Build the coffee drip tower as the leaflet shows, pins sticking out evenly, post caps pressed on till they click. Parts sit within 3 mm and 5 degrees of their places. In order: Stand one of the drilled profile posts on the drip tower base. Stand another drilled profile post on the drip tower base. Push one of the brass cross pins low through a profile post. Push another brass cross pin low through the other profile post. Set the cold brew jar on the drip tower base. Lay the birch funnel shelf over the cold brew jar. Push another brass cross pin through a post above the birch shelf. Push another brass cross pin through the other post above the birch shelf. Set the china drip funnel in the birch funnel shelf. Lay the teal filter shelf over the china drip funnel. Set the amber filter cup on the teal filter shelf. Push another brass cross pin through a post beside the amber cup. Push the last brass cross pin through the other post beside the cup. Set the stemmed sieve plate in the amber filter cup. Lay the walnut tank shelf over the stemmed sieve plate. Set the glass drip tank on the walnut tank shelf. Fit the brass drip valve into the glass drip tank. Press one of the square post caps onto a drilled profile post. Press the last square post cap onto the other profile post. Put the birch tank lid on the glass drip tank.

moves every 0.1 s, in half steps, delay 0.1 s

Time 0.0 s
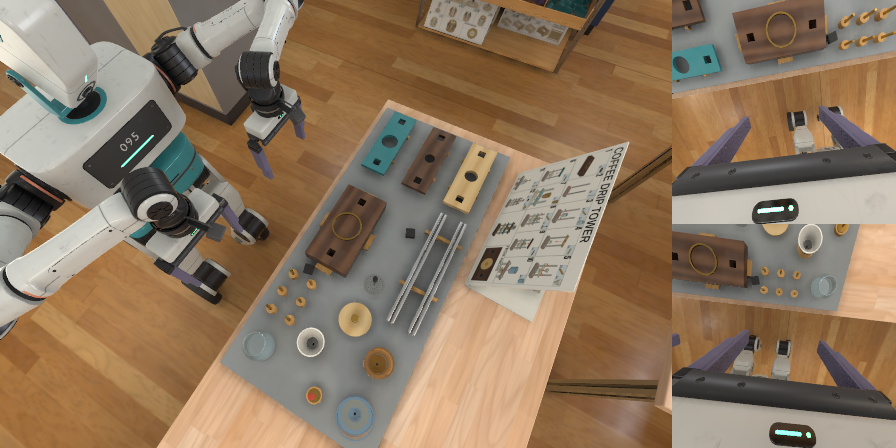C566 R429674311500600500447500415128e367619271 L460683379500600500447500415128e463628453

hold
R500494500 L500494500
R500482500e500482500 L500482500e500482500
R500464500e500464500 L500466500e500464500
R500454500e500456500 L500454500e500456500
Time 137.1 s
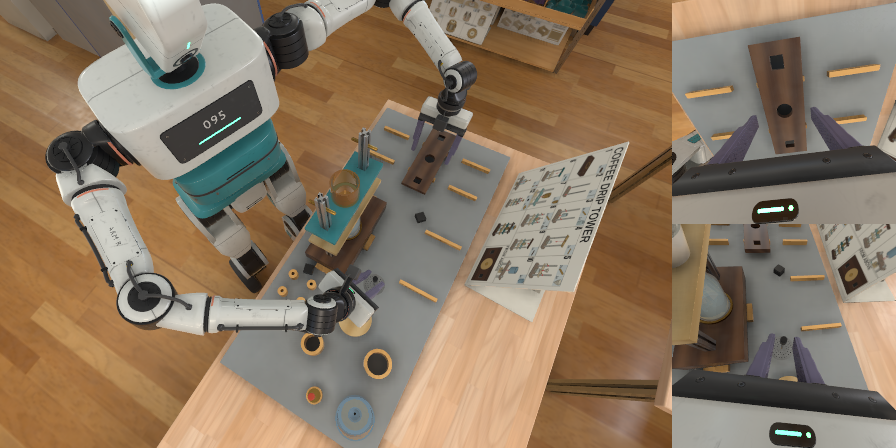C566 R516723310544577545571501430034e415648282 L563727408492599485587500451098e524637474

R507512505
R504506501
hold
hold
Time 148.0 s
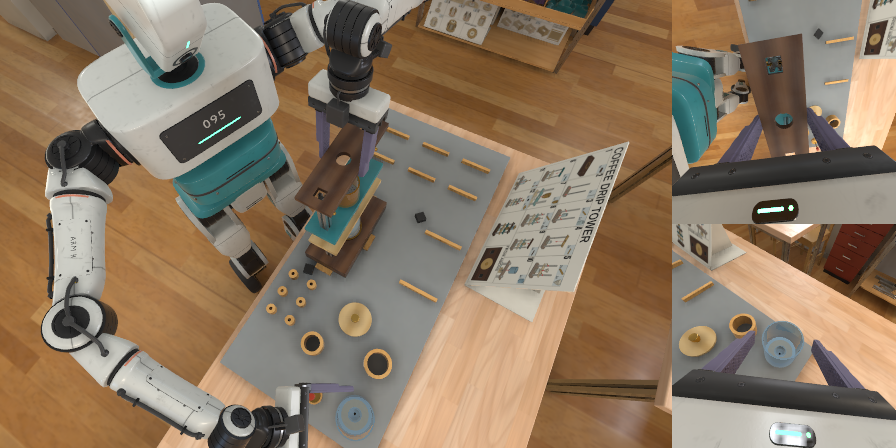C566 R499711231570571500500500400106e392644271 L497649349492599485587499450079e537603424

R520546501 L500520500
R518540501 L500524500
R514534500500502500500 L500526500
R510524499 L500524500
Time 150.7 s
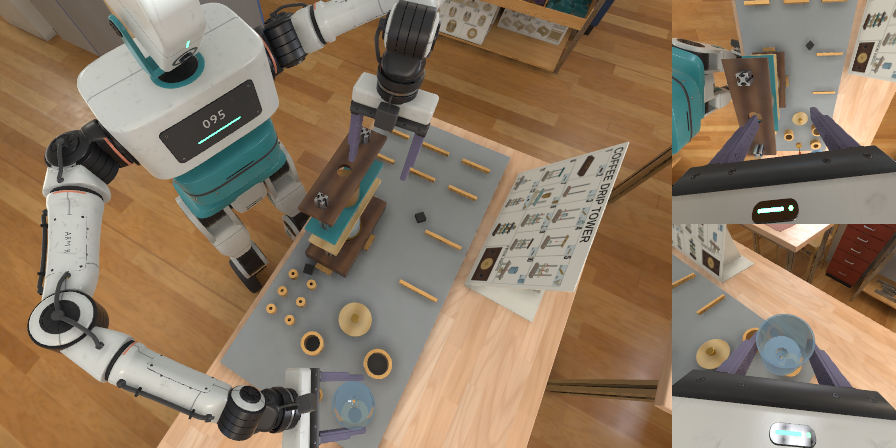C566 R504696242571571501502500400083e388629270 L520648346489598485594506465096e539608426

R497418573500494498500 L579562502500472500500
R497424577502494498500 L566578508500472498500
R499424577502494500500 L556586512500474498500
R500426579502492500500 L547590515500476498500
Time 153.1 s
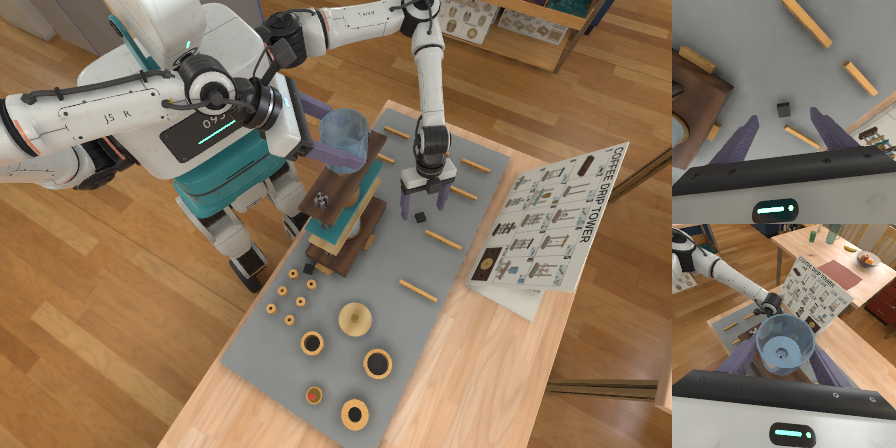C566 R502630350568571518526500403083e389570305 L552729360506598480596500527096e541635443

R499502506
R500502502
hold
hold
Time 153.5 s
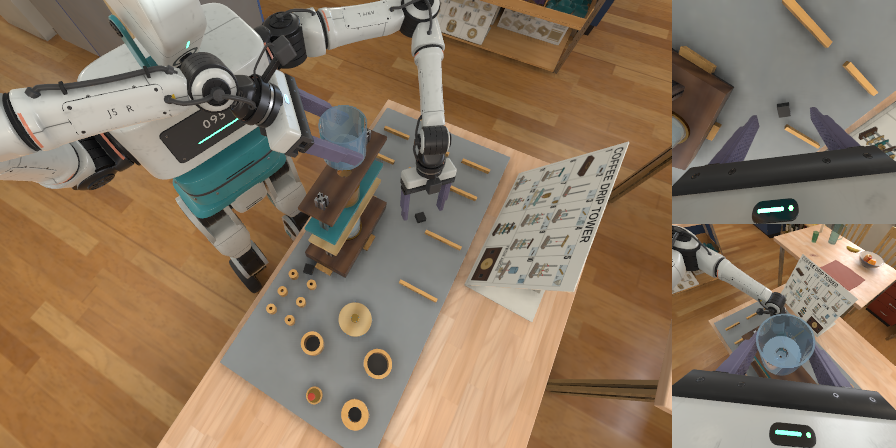C566 R502631351568571518526500403083e389570305 L552729360506598480596500527096e541635443

hold
R498518500 L500500500500500500460
R498536500 L500500500500500500460
R498542500 L500500500500500500460
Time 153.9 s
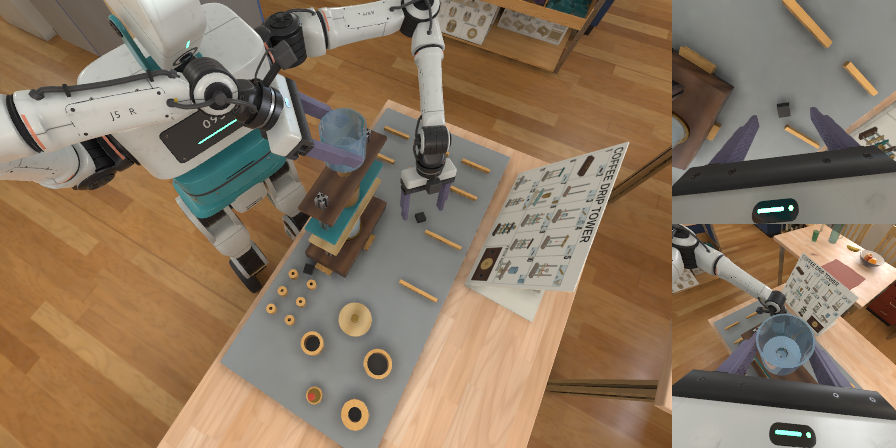C566 R502635351568571519526500403083e390570305 L552729360506598480596500527096e541635443

R498540498500500502500
R498534500
R498530500 L500500500500500500469
R500524500
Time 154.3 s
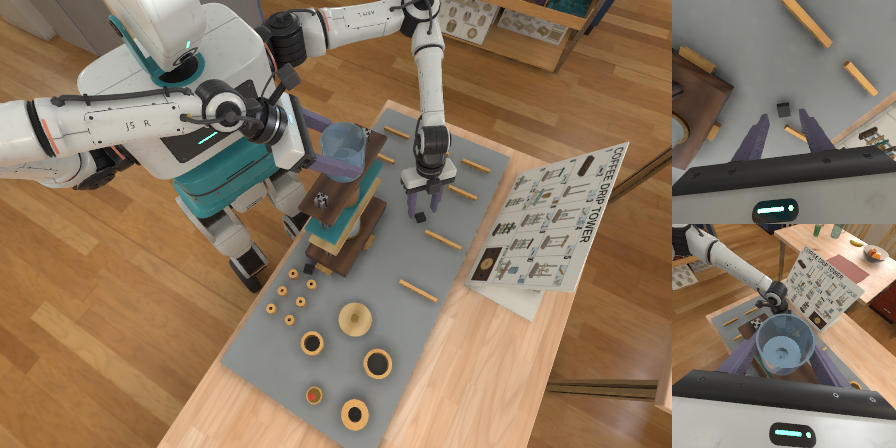C566 R501643351568571519526501403083e392570306 L552729360506598480596500527056e541635443

R500522498e504492516
R498518500e502492516
R498510500e503496510
R500504500e503498504
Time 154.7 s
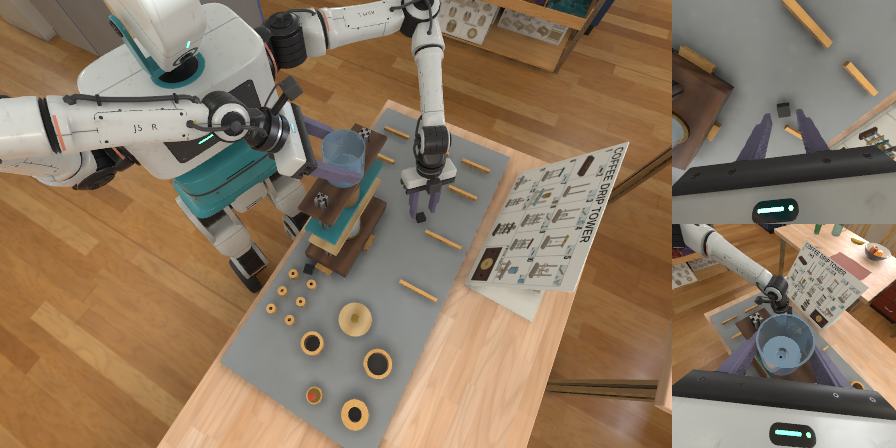C566 R501647351568571519526500403083e393569309 L552729360506598480596500527046e541635443

Re502500502
hold
hold
R500502500500500500517
hold
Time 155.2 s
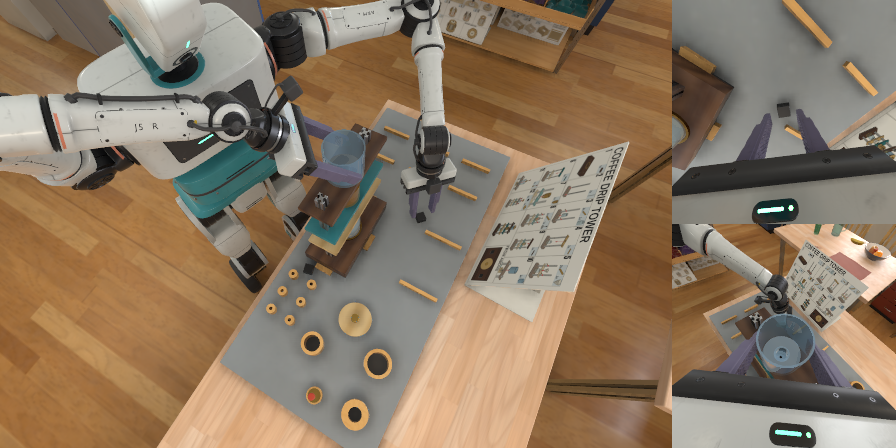C566 R501647351568571519526500403083e393569309 L552729360506598480596500527046e541635443

hold
hold
hold
hold
R492490497
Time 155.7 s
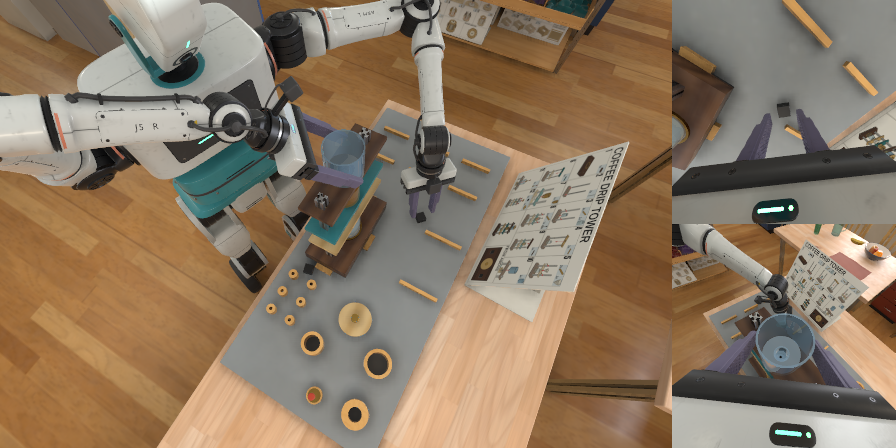C566 R501647351568571519526500403100e393569309 L552729360506598480596500527046e541635443

R477474493
R459460486
R448454475500500502500
R436452465499500504500
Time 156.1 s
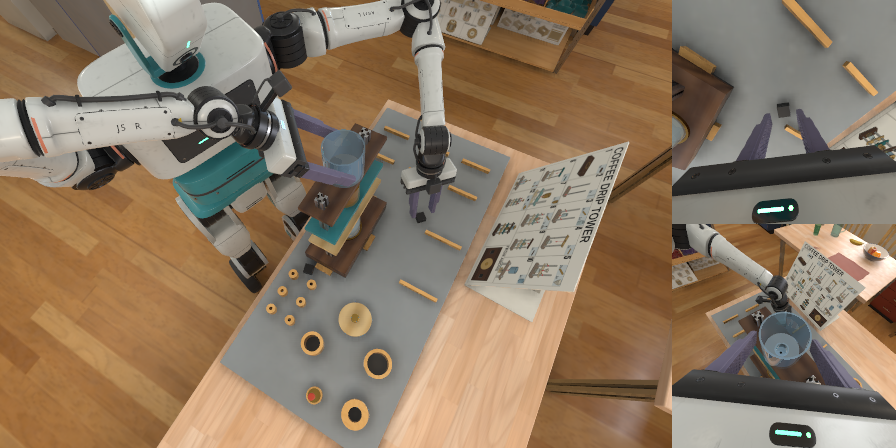C566 R495641349568571518526500403100e383570303 L552729360506598480596500527046e541635443

R425452455
R423468441499498506500e412538452
R430494423499498508500e425546455
R445522415498498510500
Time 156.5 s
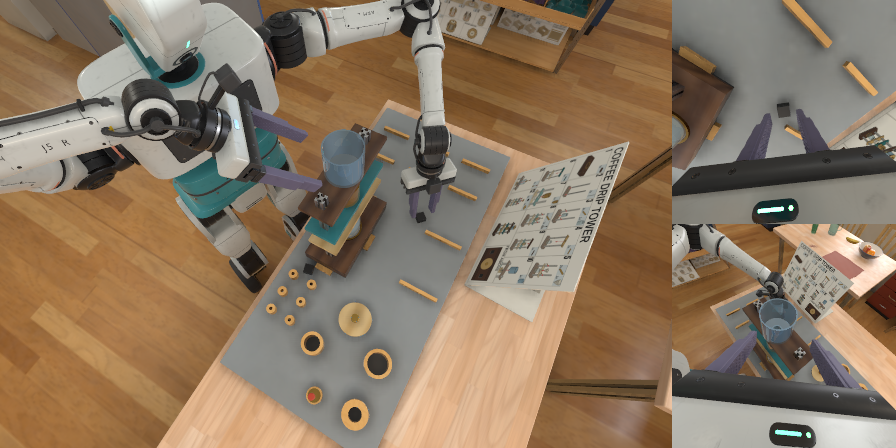C566 R479632337566573518527500404100e364578293 L552729360506598480596500527046e541635443

R463546411498500510500
R477562410498500512500
R487570411498500512500e491542469
R493572412498500510500e496536474
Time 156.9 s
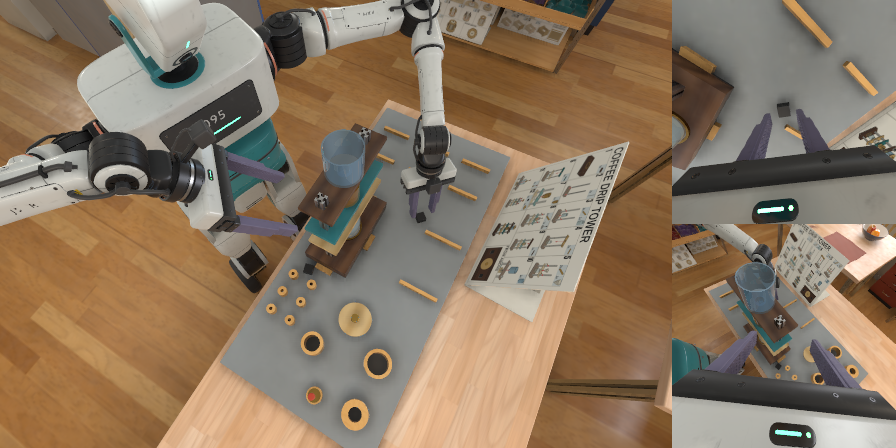C566 R471643318560578518527501404100e359590284 L552729360506598480596500527046e541635443

R495572414495500509500e502536475
R499572413495500509500e509534476
R501572413497500508500e513534478
R504570415497502508500
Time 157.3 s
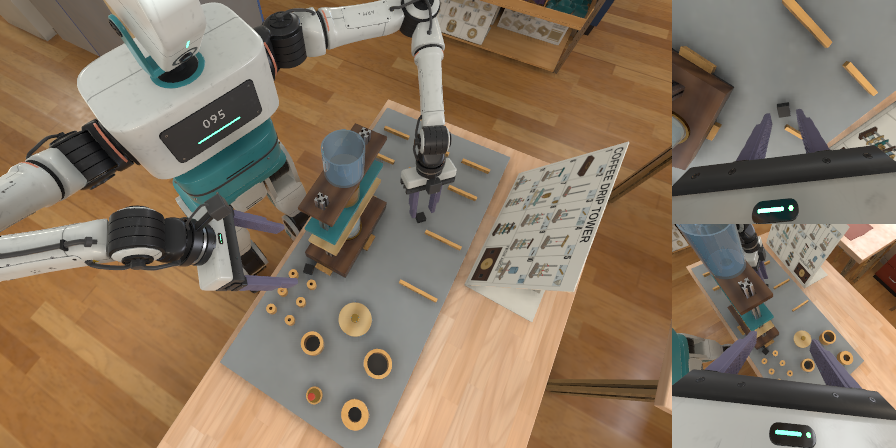C566 R470659299554583517528501404100e360598278 L552729360506598480596500527046e541635443

R504570415495502509500
R504572415495502509500
R506572416497502508500
R506572416497502507500e530530485
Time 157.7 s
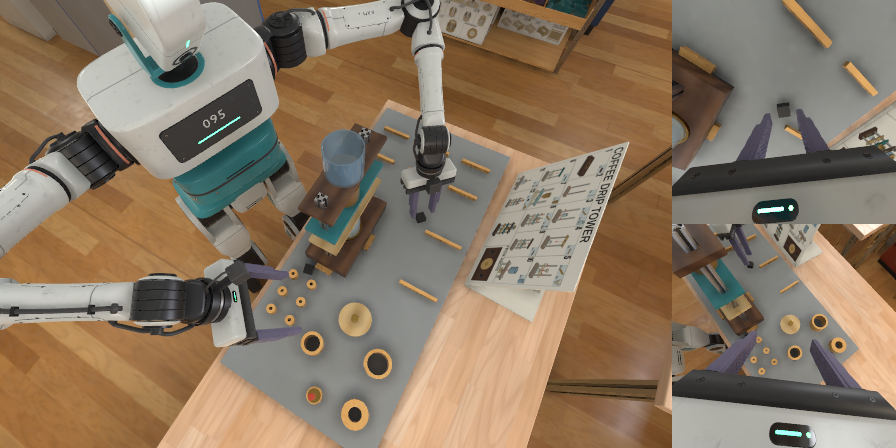C566 R471675280548586515527502404100e365606274 L552729360506598480596500527046e541635443

R506572416497500507500e532530487
R506572418495500507500
R508574418495502505500
R510576420497502505500
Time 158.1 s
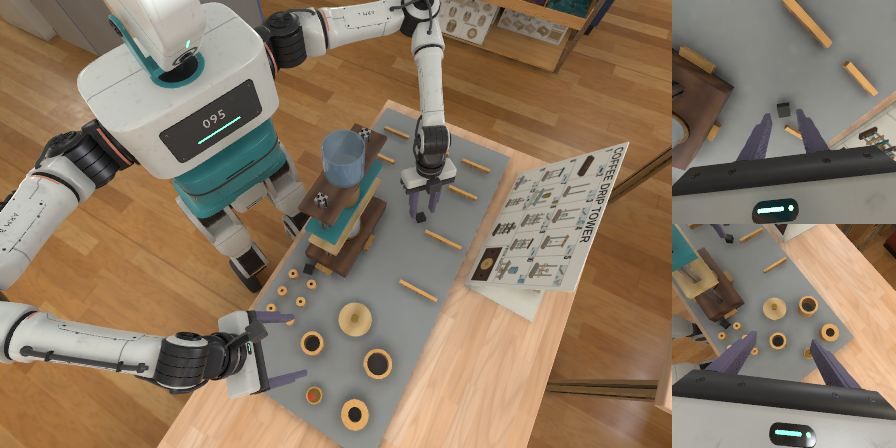C566 R472691262543589514528501404100e373615271 L552729360506598480596500527046e541635443

R509576422497502505500
R510570430497502505500e546542497
R510558444497502505500e545532501
R508544458496502503500
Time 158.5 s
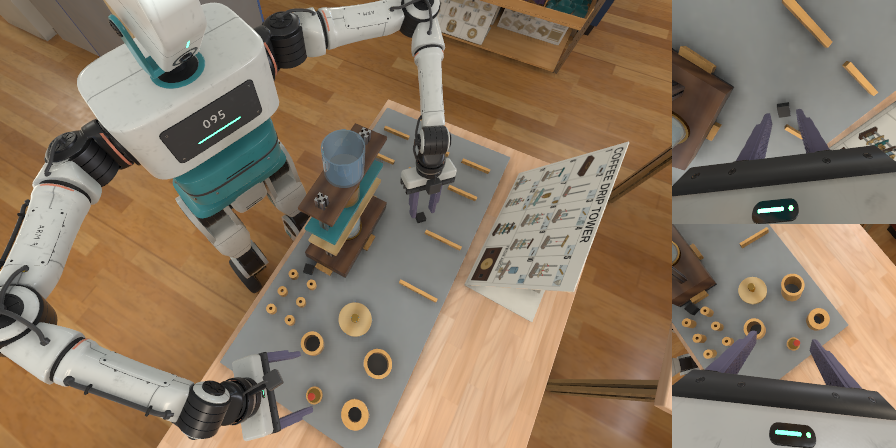C566 R474707246540591512527501404100e383625269 L552729360506598480596500527046e541635443

R506528473
R504516485
R501508492
R501504496
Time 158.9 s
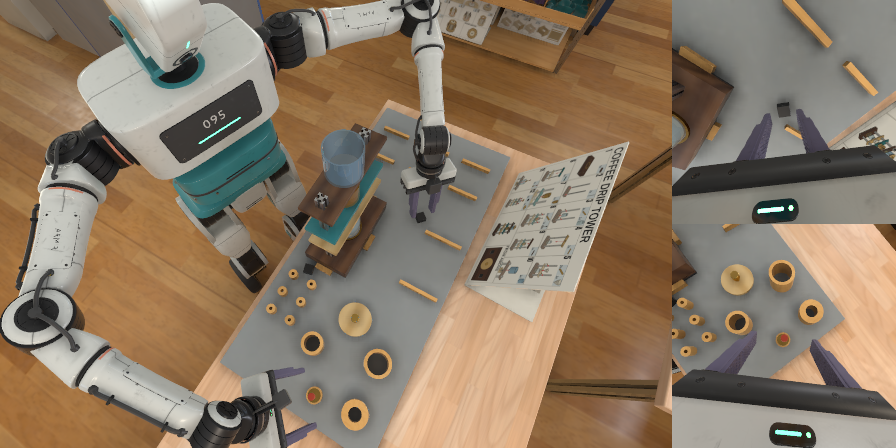C566 R475713240539591511527501404100e386629269 L552729360506598480596500527046e541635443

hold
R500500500
hold
hold
hold
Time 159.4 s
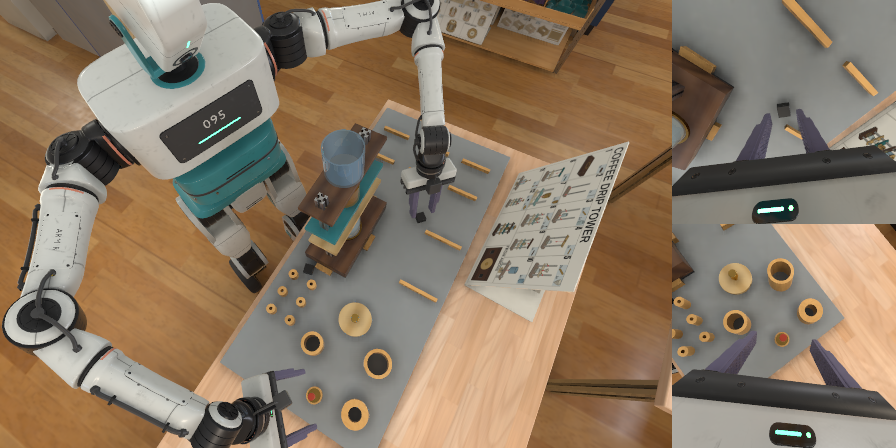C566 R475713240539591511526500404100e386629269 L552729360506598480596500527046e541635443

R505516503500500502460
R509534505498500502460
R511538504498500500460
R509530505
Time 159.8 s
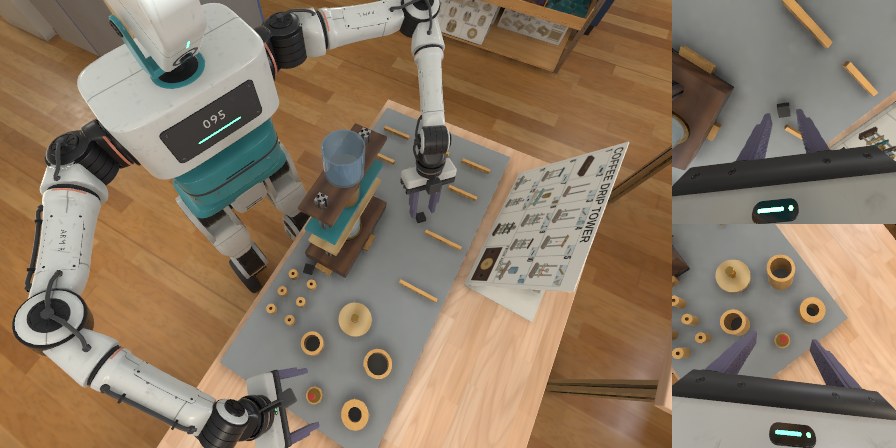C566 R476719241539592510526500404083e389632270 L552729360506598480596500527046e541635443

R507520503500502500460
R506514501500502500474
R504506499500500500500
hold
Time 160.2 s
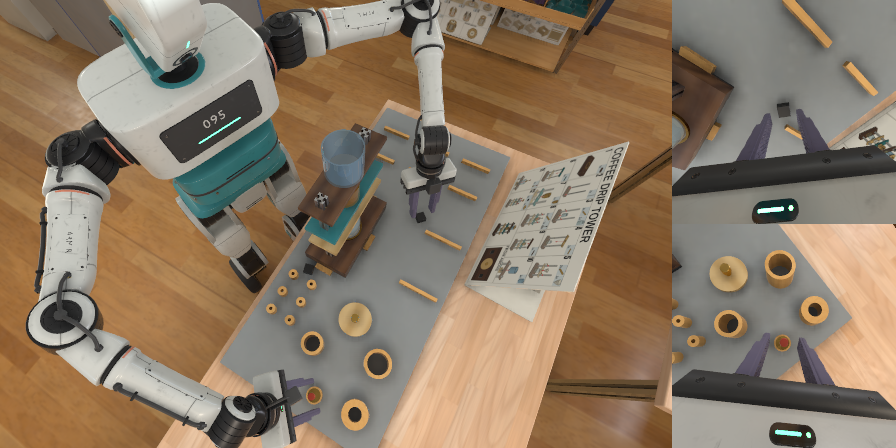C566 R477722241539592510526500403036e390634270 L552729360506598480596500527046e541635443

hold
hold
hold
R500500500500500500464
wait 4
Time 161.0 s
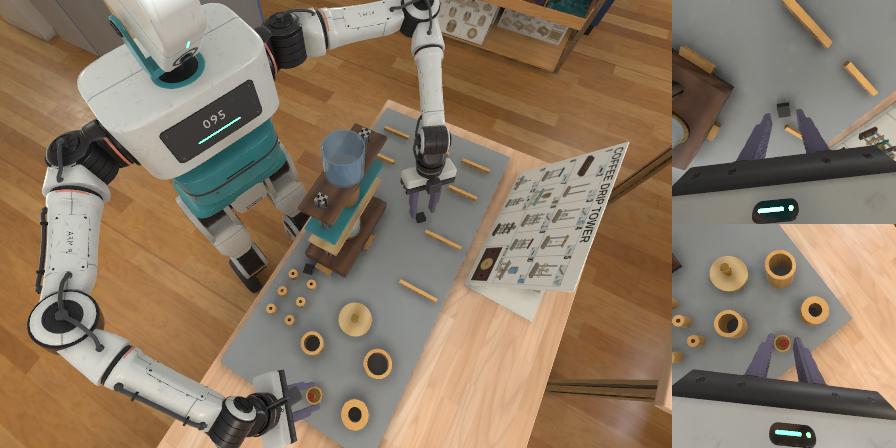C566 R477722241539592510526500403019e390634270 L552729360506598480596500527046e541635443

hold
R500490502
R501472506
R505454518e490464499
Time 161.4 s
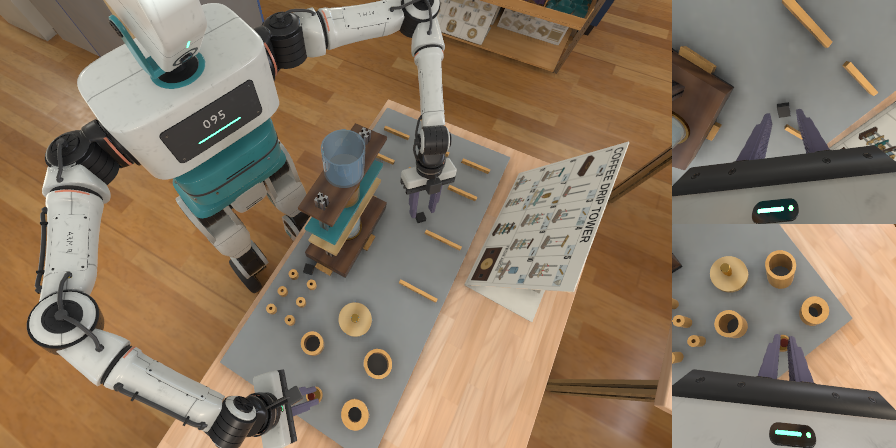C566 R477721241539592510526500403014e389633270 L552729360506598480596500527046e541635443

R508446539e490454499
R512438553e484448502
R513430563e485442506
R512422569e487438510
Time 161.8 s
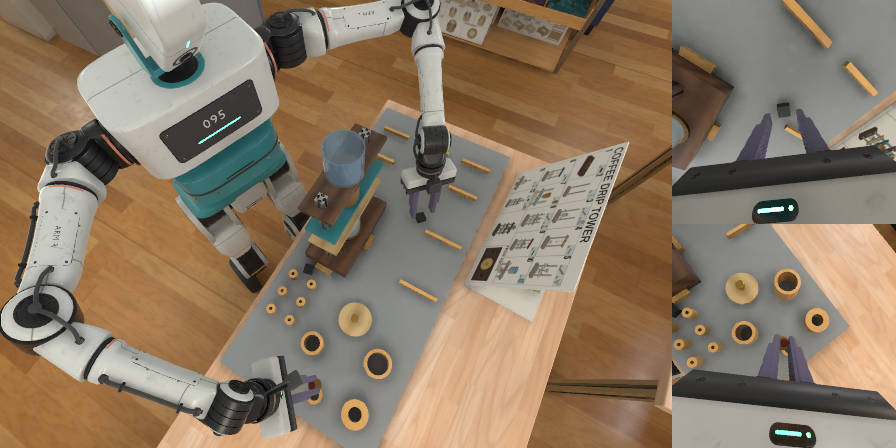C566 R480708250539592510525499403014e386621270 L552729360506598480596500527046e541635443

R514420571e490444512
R514418567e492448513
R512418565e494450515
R512418565502500500500e497448519
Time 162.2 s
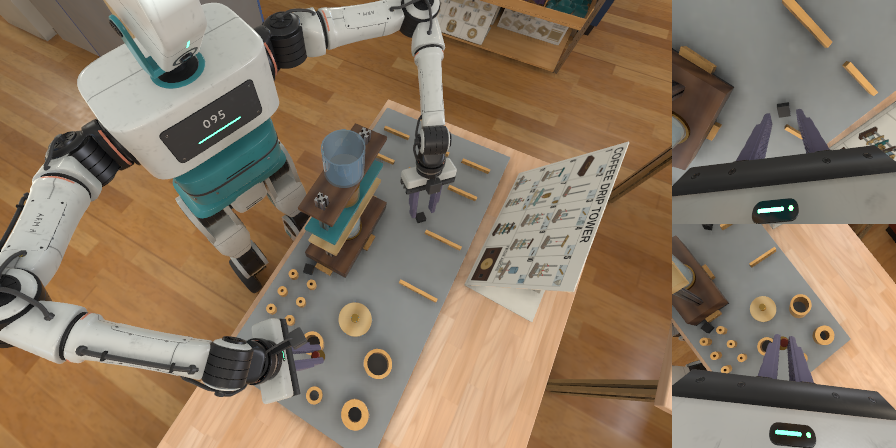C566 R482690265539592510525499403014e385609273 L552729360506598480596500527046e541635443

R512416565e499448520
R512416565e499452522
R511414563e502454524
R509416561e504456526
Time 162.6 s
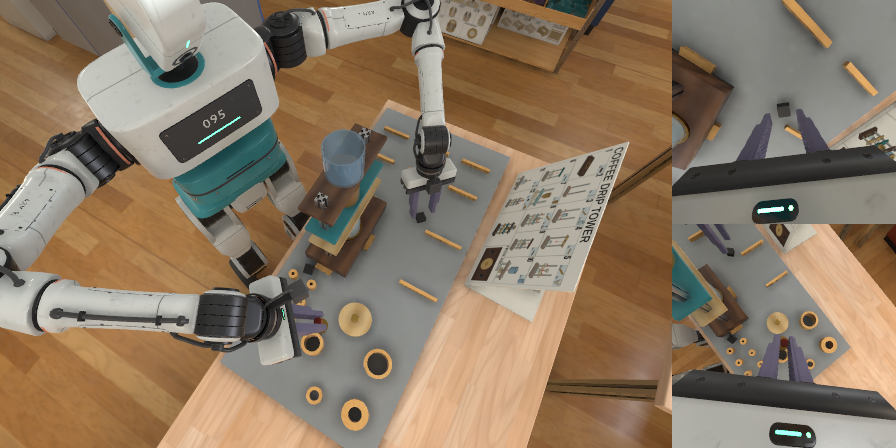C566 R485672280539592510525500403014e385597279 L552729360506598480596500527046e541635443

R509414561e504456528
R509414563e506458529
R511414561e509458531
R511416561e511460533
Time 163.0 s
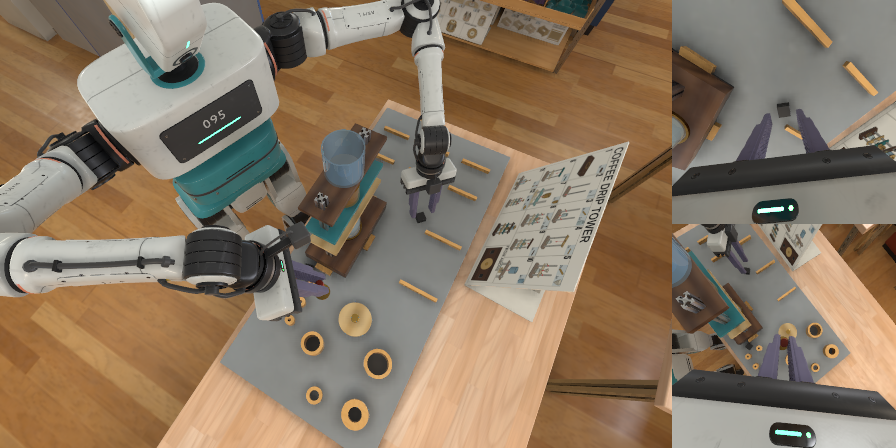C566 R487653293539592510525500403014e386588285 L552729360506598480596500527046e541635443

R509416563e511462537
R510416565e514464538
R510418567e516464540
R512422569e518466542
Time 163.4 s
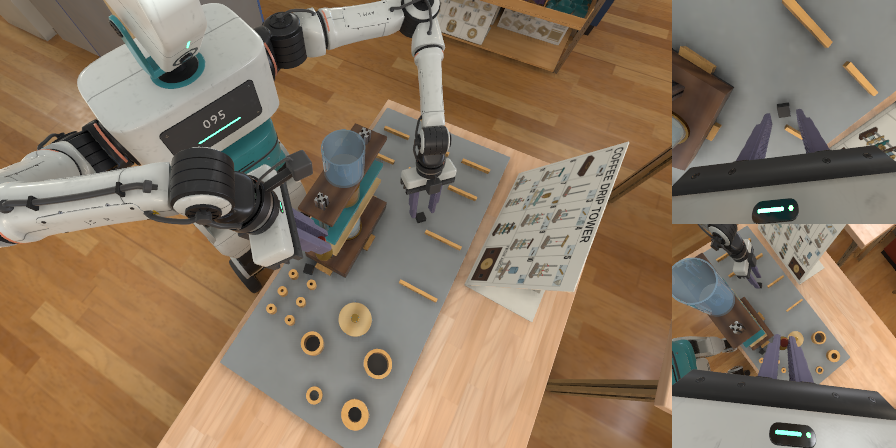C566 R489634307539592510525500403014e389579294 L552729360506598480596500527046e541635443

R513426573e521468545
R514432579e528478540
R515440585e534486537
R517456590500498500500
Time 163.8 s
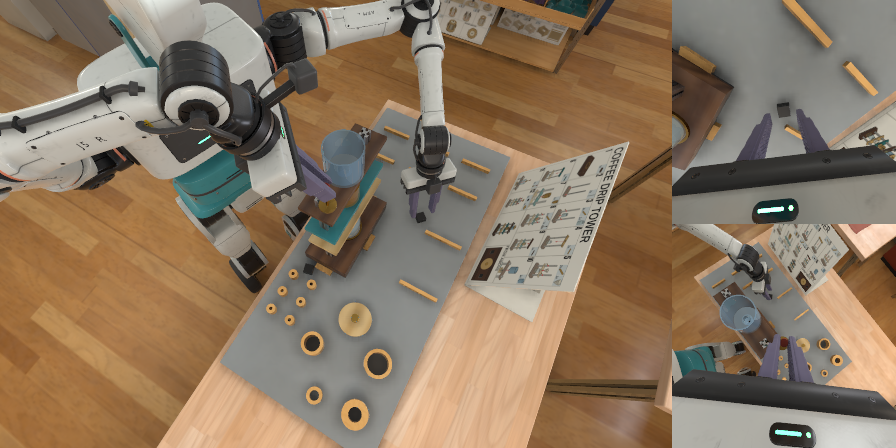C566 R492618324539592510525500403014e396574303 L552729360506598480596500527046e541635443

R522472596e542492540
R521490588
R518508570
R513514549
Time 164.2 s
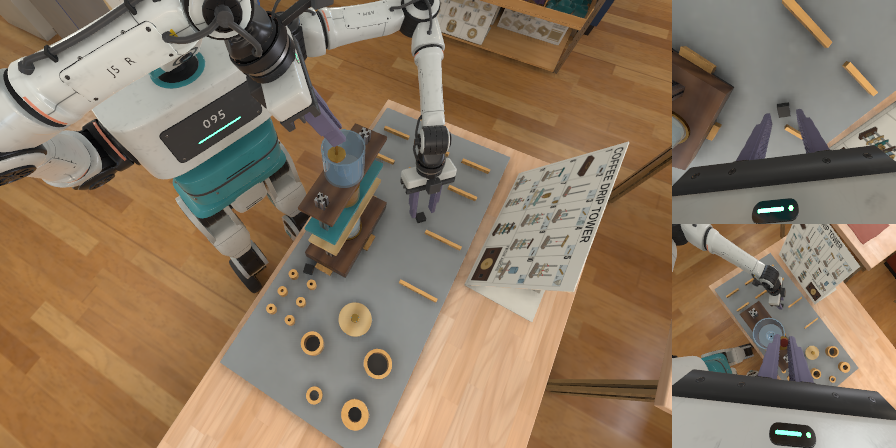C566 R497614344538592510526499403014e404572312 L552729360506598480596500527046e541635443

R509514531
R504510516
R501508508
hold
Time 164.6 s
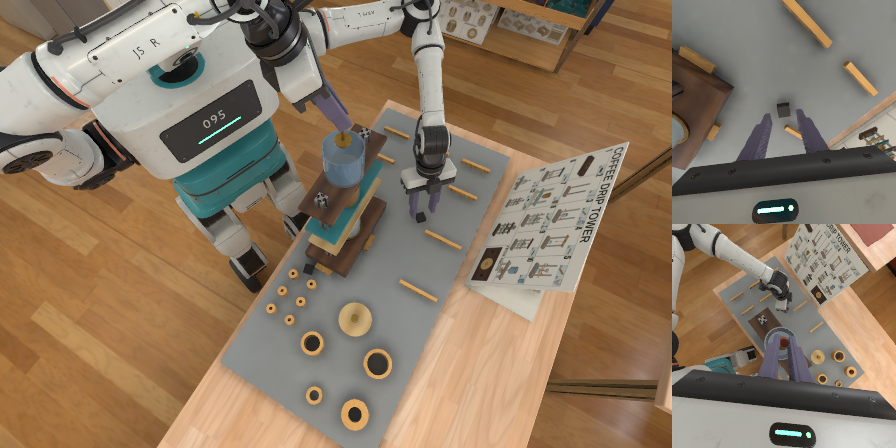C566 R499616350539592510526500403014e406572313 L552729360506598480596500527046e541635443

R500502500
hold
hold
hold
R498512500 L502516498
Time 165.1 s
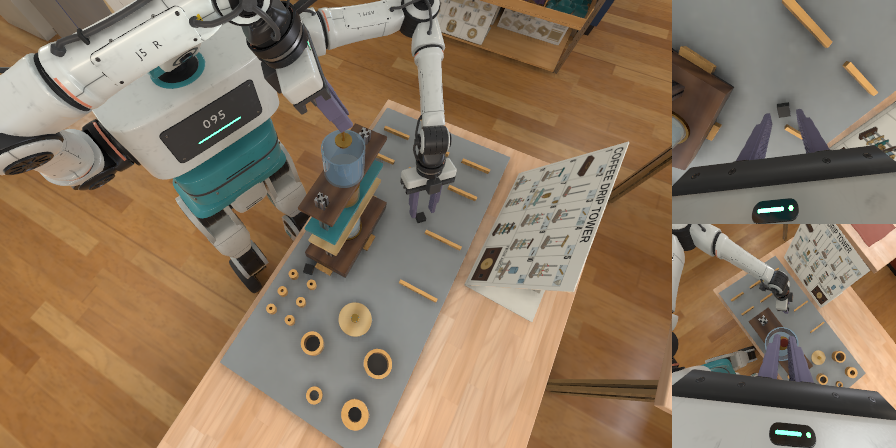C566 R499617350539592510526500403014e406572313 L552729360506598480596500527046e541635443

R498526500 L501532496500498500500
R500538498 L501534496
R500544498e497504490 L502526498
R500546500e497502492 L500518500
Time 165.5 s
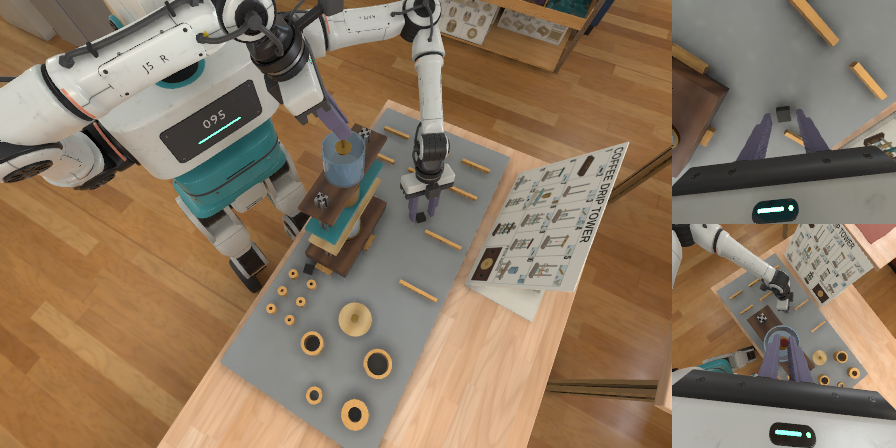C566 R498625350539592510526500403014e405573311 L553736359506598480596500528046e542637440

R500546502 L500512500
R500546500 L500508500
R500546500
R500540500
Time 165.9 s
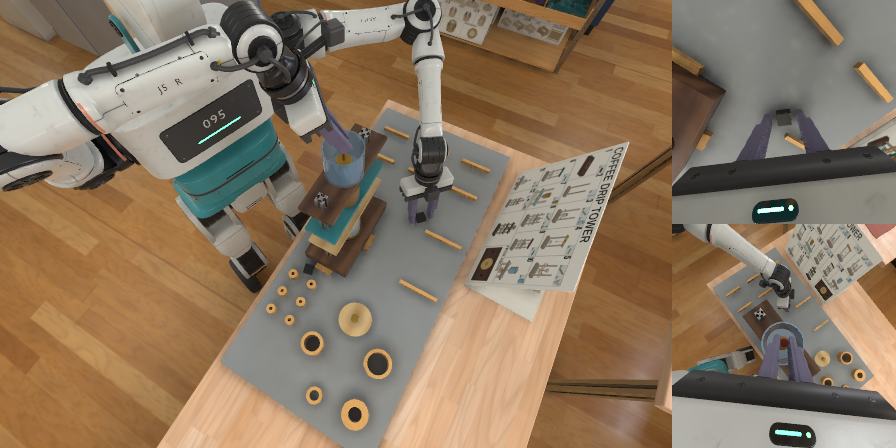C566 R498635350539592510526500403014e406575308 L553737359506598480596500528046e542638440

R500534500
R500522500
R500514500
Re497496505
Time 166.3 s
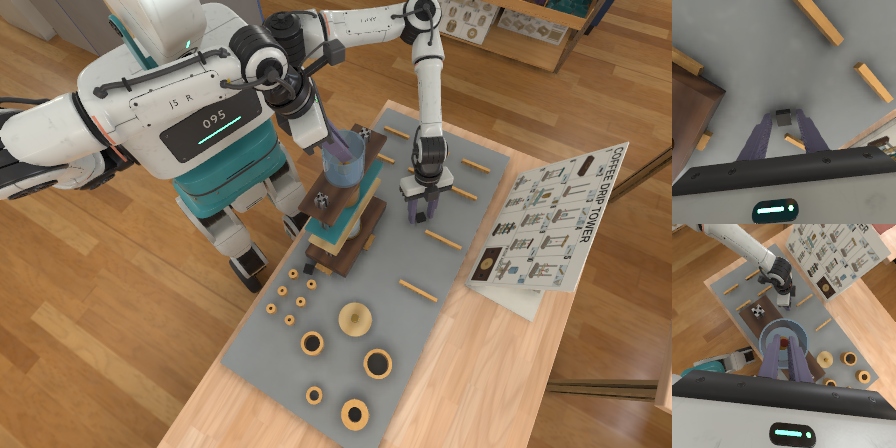C566 R499641350539592510526500403014e407576307 L553737359506598480596500528046e542638440

hold
hold
hold
R500500500500500500510 L500500500500500500460
R500500500500500500508 L500500500500500500460
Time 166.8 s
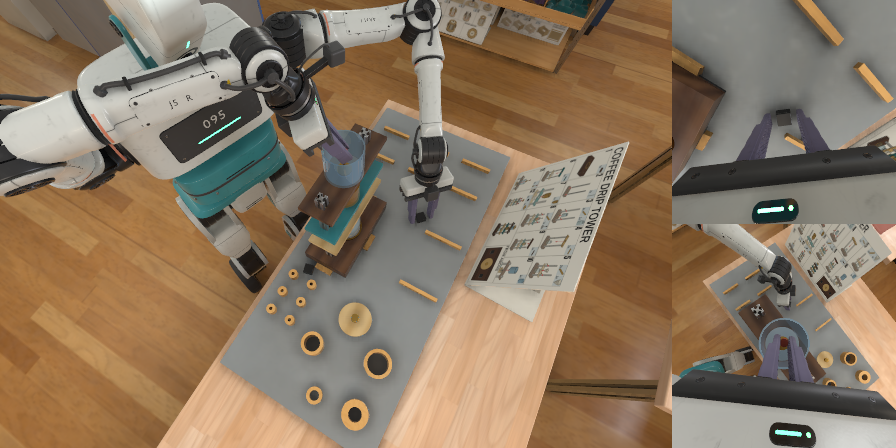C566 R498641350539592510526500403014e406575308 L553737359506598480596500528046e542638440

L500500500500500500460
L500500500500500500460
hold
hold
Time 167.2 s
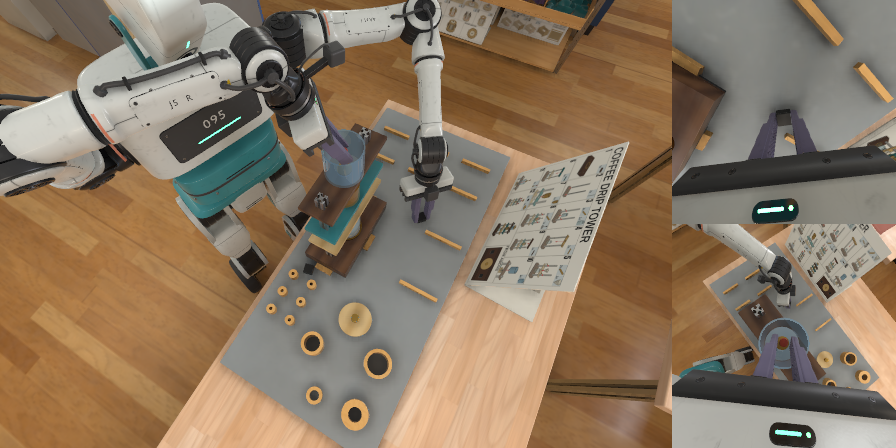C566 R498641350539592510526500403022e406575308 L553737359506598480596500528025e542638440

R500496500 L500496500
R500478500 L498476500500504500500
R498458498 L496452501498508500500
R493448493500496502500 L492426501498512502500
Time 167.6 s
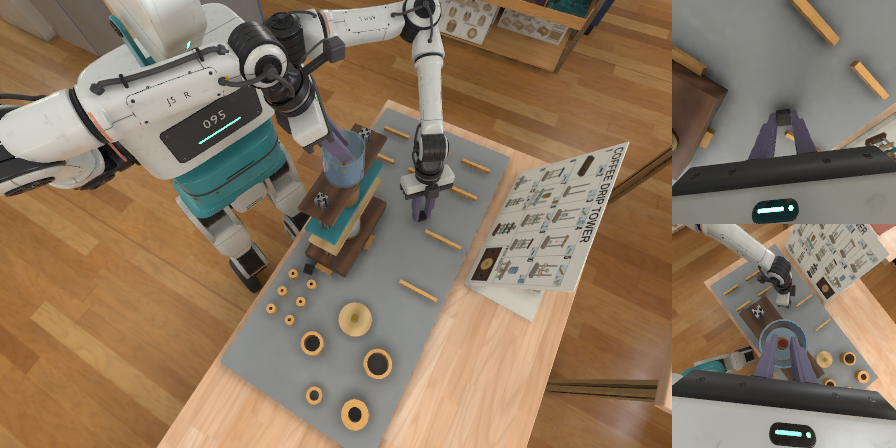C566 R498636350539592510526500403022e406575308 L552732360505598479597500525025e541636442

R486450484500492502500 L490408503500518502500
R468460464501482504500e474504474 L486402504500522502500e492472525
R447474445499472506500 L484400504500522502500e491474524
R434498433499468506500 L483398507501522504500e492480517
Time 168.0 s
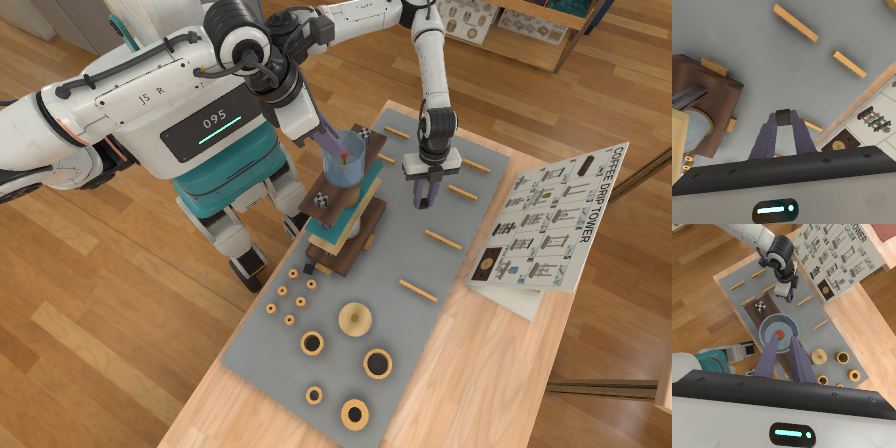C566 R491627343534593515539501408022e400576302 L550711360501598478599501510025e539631449

R431524429501466506500 L483400507501522504500e494482513
R438550434501468506500 L482400505500522502500e495480509
R445570443501472504500 L481400507502522502500e497476505
R453582454500474502500 L479400509502522502500
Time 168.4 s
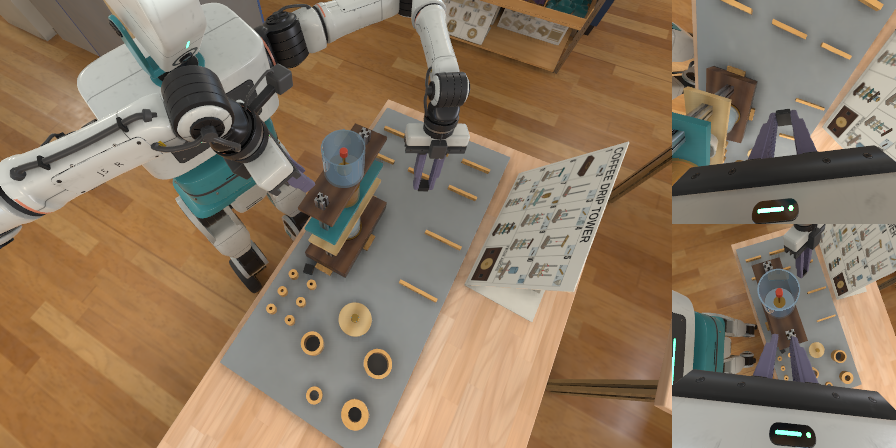C566 R477637329527593523560503420022e389586287 L546688362496597478600502494025e538627451

R462590461498474502500 L477400507500520502500
R471598468500476500500e482554460 L475402506500520502500
R478602475500476500500e485554466 L471404508500520502500
R481602481500476500500e494554471 L463406509502520500500
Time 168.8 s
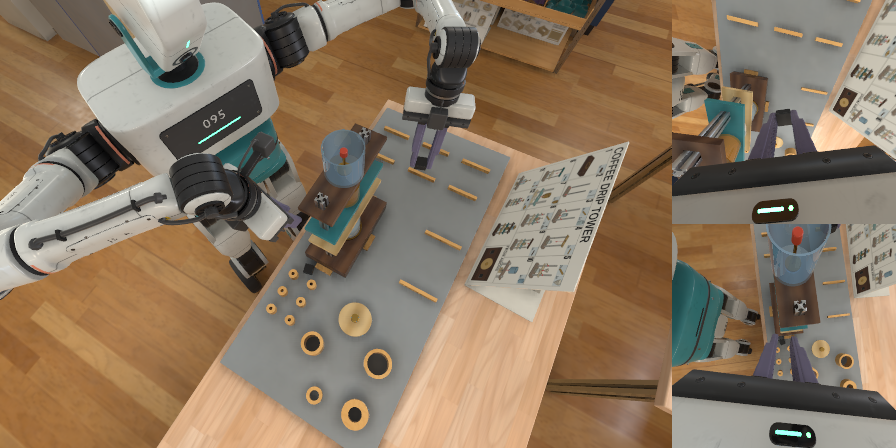C566 R470658321522593528574503433022e384598278 L540666364492597479598503478025e537622450

R486604486502478498500e498554474 L457410510502520500500
R492606489502480498500e503554477 L447416510502522500500
R495606493502480498500e512556482 L435426512500522498500
R497606496502478498500e516556486 L423444511500520498500
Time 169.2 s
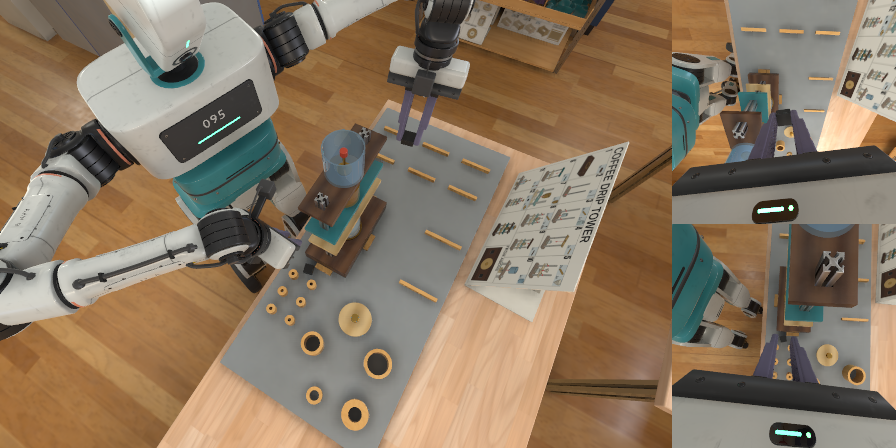C566 R468682319518593533584503446022e385611273 L528648366490598480593502463025e537615447

R500606498500478498500e521556489 L417464512502518498500
R504606499499480496500e525560492 L425488509502516498500
R506604501501480496500e528560496 L440506507502512500500
R507604505502480498500e526558498 L462512504500506502500
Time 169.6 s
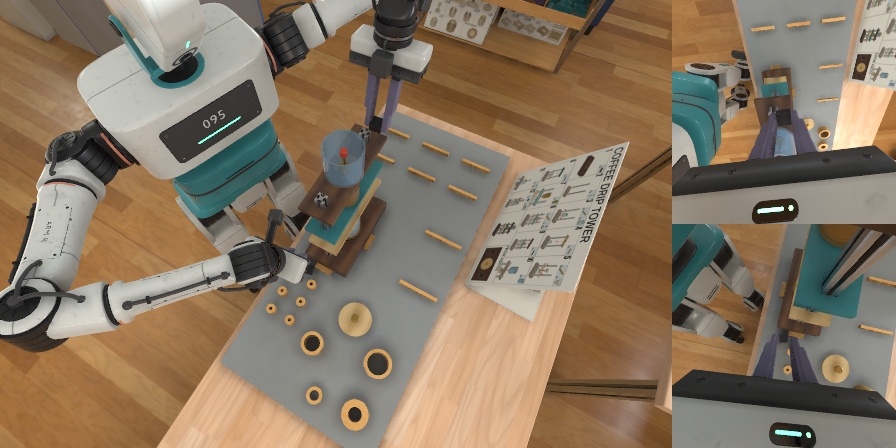C566 R469705319514592537592502461022e390624271 L512644369491598482588500452025e536611445

R507600505500484498500e531556504 L480512501500504500500
R507584505500488498500e525548504 L490510501
R507566505500490498500e519540505 L494506501e500498500
R505544503500494498500e513526504
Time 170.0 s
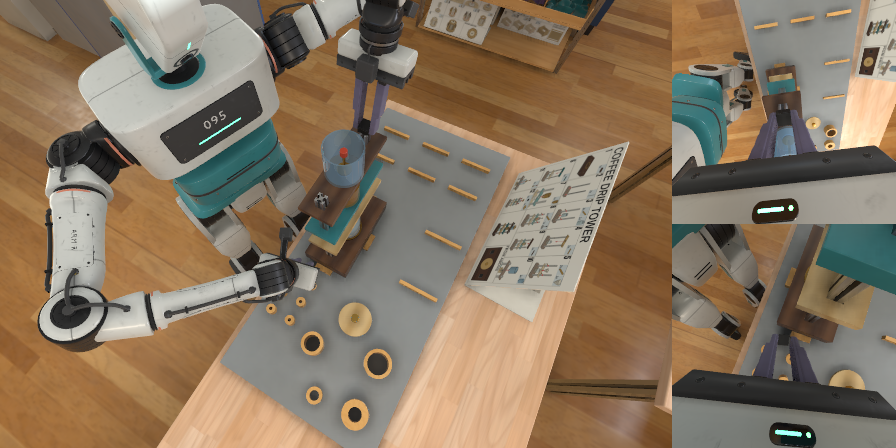C566 R470724320511591539596501472022e396635272 L509646369491598483587500450025e536611445

R502528502500498498500e508512503
R502514502500498498500e504506501
R502506500e500504500
R500502500e498504500
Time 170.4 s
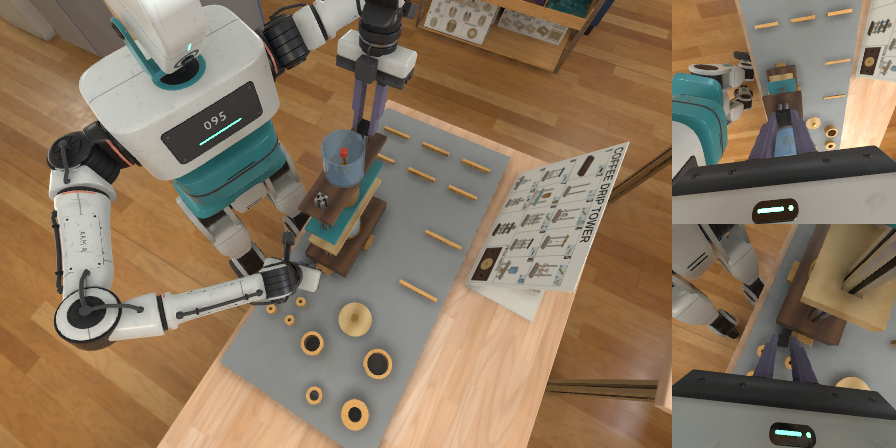C566 R471728320511591539596500474022e397638272 L509646369490598483587500450025e536612445

hold
hold
hold
hold
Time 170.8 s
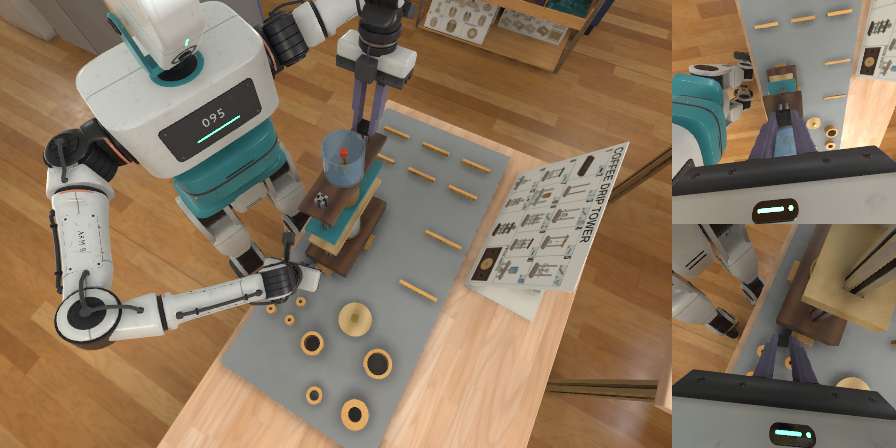C566 R470729321511591539596500473022e397638272 L509646369490598483587500450025e536611446

hold
R500500500500500500523
hold
hold
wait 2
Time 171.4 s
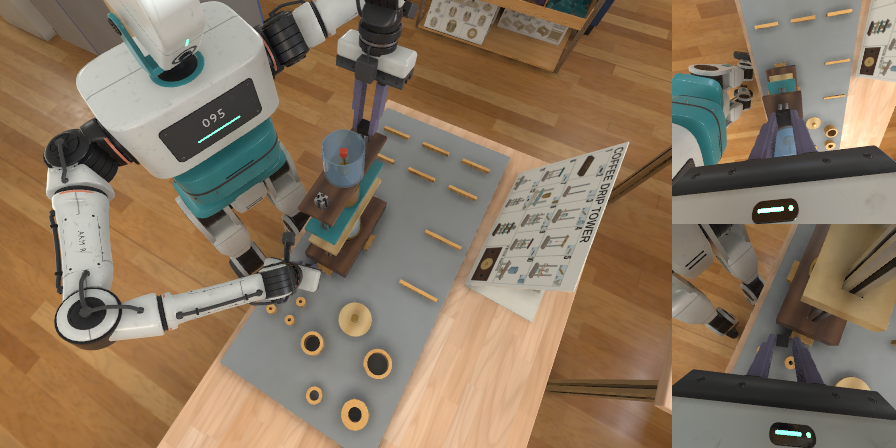C566 R471729321511591539596500473045e397638272 L509646369490598483587500450025e536611446

hold
R500502500 L500502500
R500516502 L502508498498500502500
R501530504 L502514498
R501532506 L502516500
